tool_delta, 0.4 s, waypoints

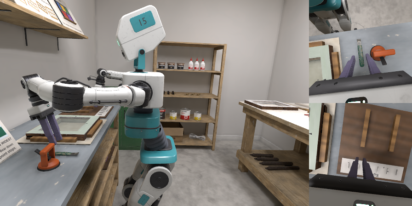R -445 337 1408, -19 98 -1, -6 0 100, 16. L -413 342 745, 29 96 2, 6 0 -100, 42. Base. Camera 412, 1 21 98, 100 -4 0

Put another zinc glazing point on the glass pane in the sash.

R452641502500494499500 L500500500500500500500 B500500500
